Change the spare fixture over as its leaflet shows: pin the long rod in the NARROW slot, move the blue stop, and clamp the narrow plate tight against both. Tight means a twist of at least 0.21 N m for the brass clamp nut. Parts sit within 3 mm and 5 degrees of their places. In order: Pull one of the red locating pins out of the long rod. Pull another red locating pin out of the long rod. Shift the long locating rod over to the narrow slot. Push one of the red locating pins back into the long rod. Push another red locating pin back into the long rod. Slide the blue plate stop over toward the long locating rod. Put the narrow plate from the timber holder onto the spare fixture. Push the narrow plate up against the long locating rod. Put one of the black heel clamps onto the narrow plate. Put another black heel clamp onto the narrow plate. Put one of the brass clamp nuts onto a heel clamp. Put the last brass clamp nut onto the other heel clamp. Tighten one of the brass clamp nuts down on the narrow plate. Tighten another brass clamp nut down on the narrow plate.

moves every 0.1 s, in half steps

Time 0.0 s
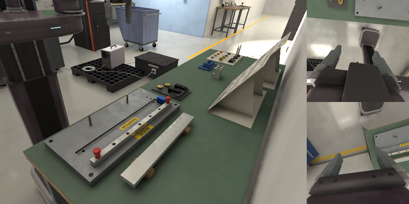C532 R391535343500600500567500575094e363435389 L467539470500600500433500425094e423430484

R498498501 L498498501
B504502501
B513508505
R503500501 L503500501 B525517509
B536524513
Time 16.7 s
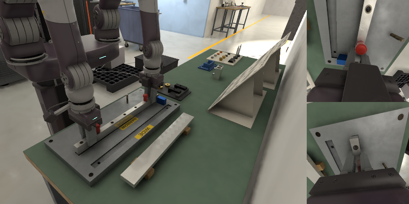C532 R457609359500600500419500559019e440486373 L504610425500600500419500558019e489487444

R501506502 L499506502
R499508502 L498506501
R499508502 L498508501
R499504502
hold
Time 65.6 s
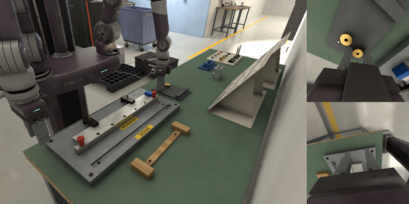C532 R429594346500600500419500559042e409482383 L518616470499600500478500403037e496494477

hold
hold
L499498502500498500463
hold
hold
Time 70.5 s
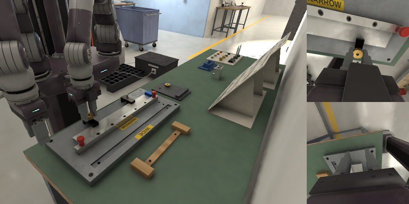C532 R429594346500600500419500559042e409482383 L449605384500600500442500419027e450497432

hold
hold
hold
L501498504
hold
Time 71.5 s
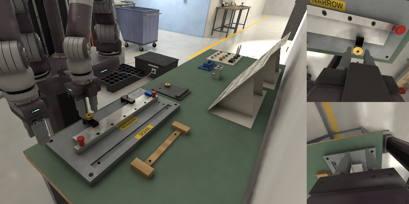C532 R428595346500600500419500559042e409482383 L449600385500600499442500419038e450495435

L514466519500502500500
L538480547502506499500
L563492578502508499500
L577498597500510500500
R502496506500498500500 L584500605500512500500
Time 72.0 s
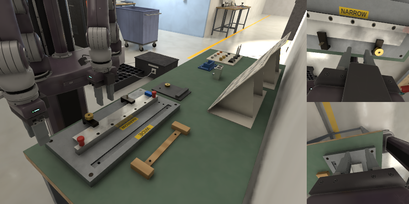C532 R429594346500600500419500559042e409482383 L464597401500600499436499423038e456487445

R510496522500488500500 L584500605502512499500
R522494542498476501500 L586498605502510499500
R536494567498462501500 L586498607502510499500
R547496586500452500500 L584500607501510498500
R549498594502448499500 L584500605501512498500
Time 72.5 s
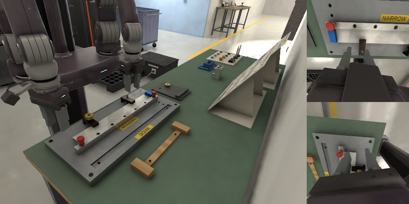C532 R437594361500600499405500531042e411480390 L487597428499600499429498430038e465482461

R550500596502446499500 L586500607503512497503
R551502592502446499500 L585500603503510497500
R550504588502448499500 L585500603503510497500
R537514571502460499500e530504518 L586506605503510497500
R524524549503472497500e533508505 L586516607504512499500
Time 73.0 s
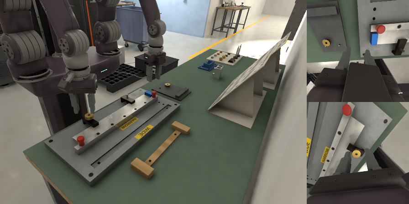C532 R449596382499600499401499488042e417479399 L510598455499600499422499437041e476481473

R511518524503486497500e520508498 L586538605504512499500
R502506508e506504498 L582554599503510497500
L567548583503508497500
L548532561501506498500
L524514535
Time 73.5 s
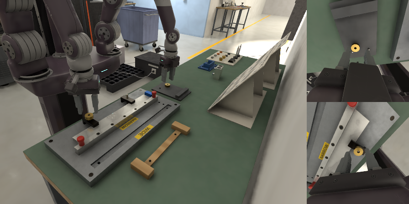C532 R451598384500600500401500484042e420480399 L528608476498600499418498443041e494490481

L508504512
L498500501503500497500
hold
L498498501
hold
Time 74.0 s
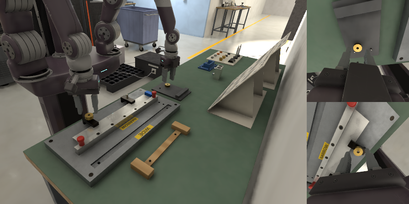C532 R451598384500600500401500484042e420480399 L528609477500600500417500444041e495491482

hold
R498512501500500500496 L498506501500500500496
R497524503 L498516501
R499528502 L500528500
R498526501 L500534500
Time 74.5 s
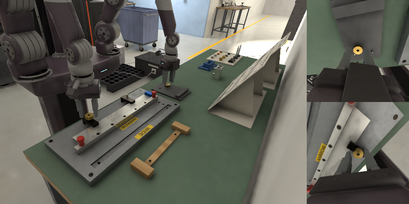C532 R451603384500600500401500484038e423482398 L528613477499600500418500443037e497493482

R498516501 L498530501
L498520501
hold
R496498499 L498500501
hold
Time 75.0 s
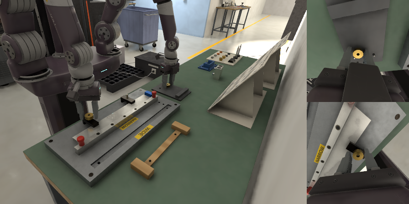C532 R450604384500600500401500484038e425484397 L529617477500600500418500443037e500496481

R498500501500500500462 L498498501499500498463
hold
hold
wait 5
L498498499
hold
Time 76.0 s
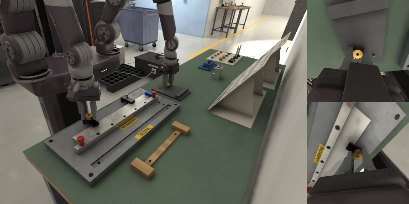C532 R450604384500600500401500485027e425484397 L528617477500600500418500443029e500496481

hold
L500498500
hold
L498494501
L498478501
L498458501500498500500
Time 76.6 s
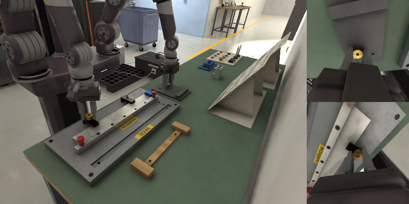C532 R450604384500600500401500485027e425484397 L529617477500600500418500443029e499495481

L493434498501494502500
L487416489501488502500
L465426466500466500500
L444448443500440500500
L432472428499426502500
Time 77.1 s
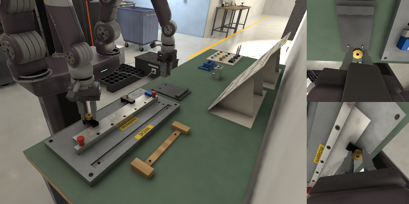C532 R450604384500600500401500485027e425484397 L524600472501600500429501429029e484483479

L426490423499420502500
L426498421499418502500
L426500421496418501500
L424500424496418501500
L426498423496418501500
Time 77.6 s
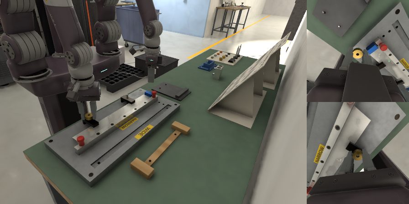C532 R450604384500600500401500485027e425484397 L505597451501600501495501400029e473481471

L424498422499418502500
L424500422499418502500
L426500423496418501500
L432502428496424501500
L447510444496442501500
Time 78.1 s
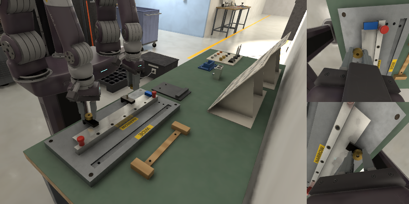C532 R450604384500600500401500485027e425484397 L483597429501600501570500428029e465481461

L465518466498464501500
L483514484499482502500
hold
L499500502498498501500
hold
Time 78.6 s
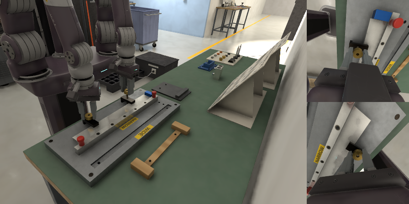C532 R450604384500600500401500484027e425484397 L479600425500600500581500441029e464483457

hold
L498502501
L498504501
L498506501
L498506501
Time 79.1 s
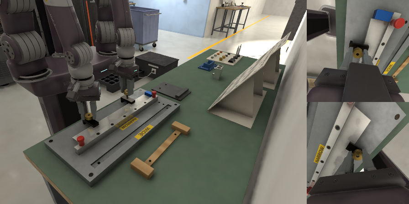C532 R450604384500600500401500484027e425484397 L479601425500600500581500441029e464484457

L498508501
L501508502
L501504502
hold
L498498501
hold
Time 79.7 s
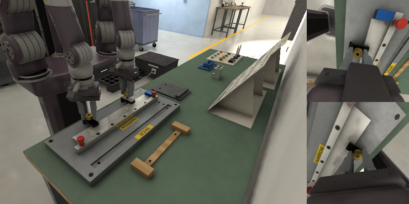C532 R450604384500600500401500484027e425484397 L479603425500600500581500441029e465485455

L498500501
L498506501
R500498500500508500500 L501512502500508500500
R500498500500546500500 L499510502500544500500
R500498500498586501500 L498502501500584500500
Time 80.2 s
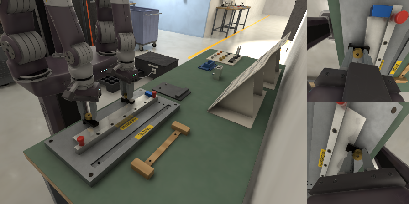C532 R450604384500600500400500498027e425484397 L479605425500600500573500431029e466486454

R500498500498606501500 L498500501500606500500
R500498500500610500500 L498500501500608500500
R500498500500610500500 L498500501500606500500
R498498501498612501500 L498500501500608500500
R498498501498612501500 L498500501500610500500
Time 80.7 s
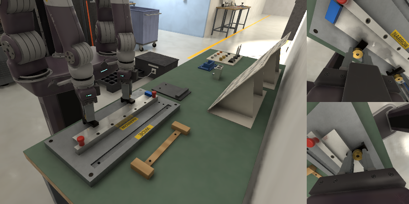C532 R450604384500600500454500589027e425484397 L479605424500600500473500404029e465486454

R498498501500610500500 L498500501500610500500
R498498501499610498500 L499500502500608500500
R498498501498610501500 L499500502500608500500
R498498501500610500500 L499500502500608500500
R498498501500610500500 L499500502500606500500
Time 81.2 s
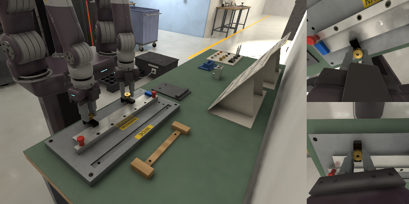C532 R450604384500600500553500585027e425484397 L479605424500600499404500472029e465486454

R498498501498610501500 L499500502500606500500
R498498501498610501500 L499500502502608499500
R498498501498610501500 L499500502502608499500
R498498501498608501500 L499500502500608500500
R499498502500608500500 L499500502500608500500
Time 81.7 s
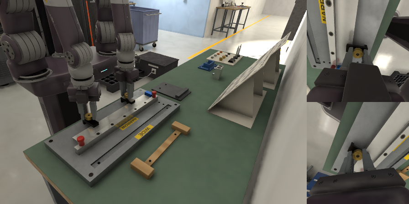C532 R450604384500600500600500499027e425484397 L479605424500600500425500567029e465486454

R499498502500610500500 L501500502500608500500
R499498502498610501500e498500501 L501500502500606500500e504498493
R501498502498610501500 L501500502500606500500
R501498502500610500500 L501500502500608500500
R501498502500610500500 L501500502500608500500
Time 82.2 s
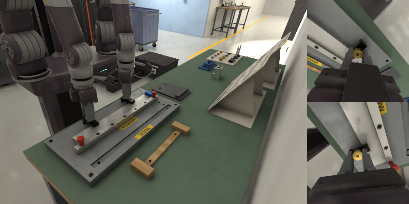C532 R450604384500600500550500414027e424484397 L479605425500600500516500599029e466486453

R501498502500610500500 L501500502500606500500
R500498500500602500500 L500500500500600500500
R500498500500564500500 L500500500500564500500
R500498500500524500500 L500500500500524500500
hold
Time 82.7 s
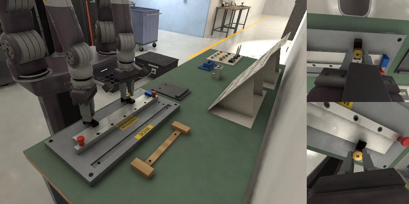C532 R450604384500600500493500400027e424484397 L479605425500600500568500573029e466486453

hold
R500498500500500500511 L500500500500500500510
L500500500500500500509
hold
R499500502
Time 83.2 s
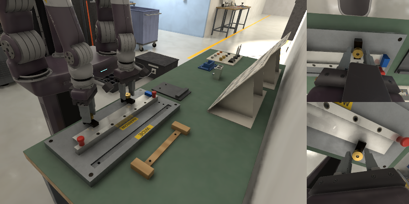C532 R451604384500600500493500400038e424484397 L479605424500600500568500573038e466486453

R499500502500492500500 L499498502500492500500
R499498502500456500500 L499498502500456500500
R499498502500418500500 L499498502499416498500
R499498502500398500500 L499498502499398498500
R498498501500394500500 L498498501500396500500
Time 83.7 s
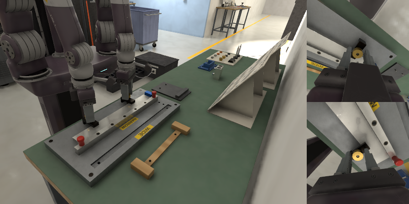C532 R451604384500600500543500410038e425484397 L479605425500600500523500597038e466486453

R498498501500396500500 L498500501500396500500
R498500501500396500500 L499500502500396500500
R499500502500394500500 L499498502500394500500
R499498502502394499500 L499498502500394500500
R499498502502394499500 L498498501500394500500
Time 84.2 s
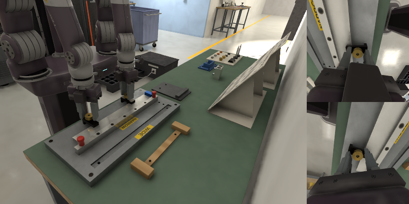C532 R450604384500600500599500486038e424484397 L479605425500600500432500573038e466486453

R498498501500396500500 L500498500500396500500
R498498501500396500500 L500498500500396500500
R498500501500396500500 L499500502500396500500
R499500502500396500500 L499500502500396500500
R501498502500394500500 L498498501500394500500
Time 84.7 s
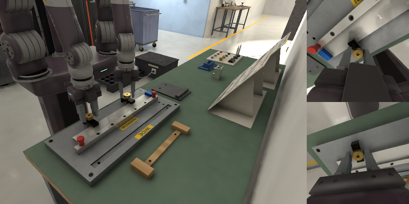C532 R450605384500600500559500581038e424484397 L479605424500600500403500475038e466486453

R501498502500394500500 L498498501500394500500
R498498501500394500500 L499498502500394500500
R498498501500396500500 L499500502500394500500
R498498501500394500500 L498500501500394500500
R499500502500394500500 L498498501500396500500
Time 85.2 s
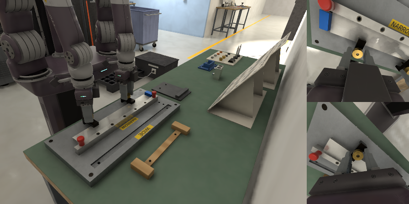C532 R450604384500600500475500597038e424484397 L479605424500600500458500409038e466486453

R499500502500394500500 L499498502500396500500
R498498501500396500500 L501498502500396500500
R498498501500396500500 L500498500500394500500
R500498500500394500500 L498498501499394498500
R501498502500396500500 L498500501499396498500
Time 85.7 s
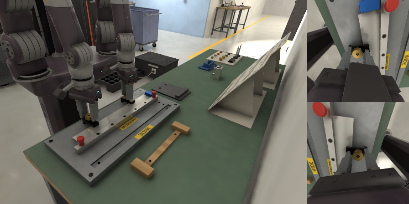C532 R450604384500600500403499523038e424484397 L479605424500600500561500420038e466486453

R499498502500396500500 L499500502500396500500
R499500502499396498500 L499498502500396500500
R498500501499394498500 L498498501500394500500
R498498501500402500500 L498498501499402498500
R498498501500438500500 L501498502499438498500
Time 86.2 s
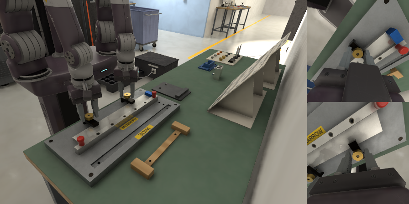C532 R450604384500600500423500437038e424484397 L479605424500600500600500500038e466486453

R499498502500478500500 L501498502500478500500
hold
R501498502500500500462 L498500501500500500462
hold
hold
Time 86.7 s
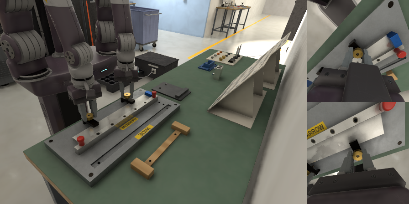C532 R450604384500600500425500434027e424484397 L479605425500600500600500505029e466486453

hold
R498500501500508500500 L500500500500508500500
R498500501500544500500 L500500500500544500500
R498500501500584500500 L500500500498584501500
R498500501500602500500 L498500501498602501500
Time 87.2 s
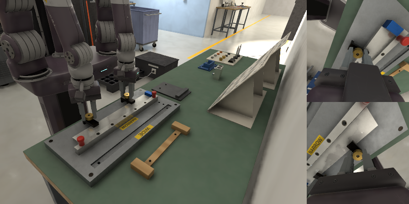C532 R450604384500600500405500470027e424484397 L479605425500600500593500463029e466486453

R500500500500604500500 L498500501500604500500
R500500500500604500500 L498500501500604500500
R500500500498604501500 L498500501500604500500
R500500500498606501500 L498500501500606500500
R500500500500606500500 L498500501500606500500
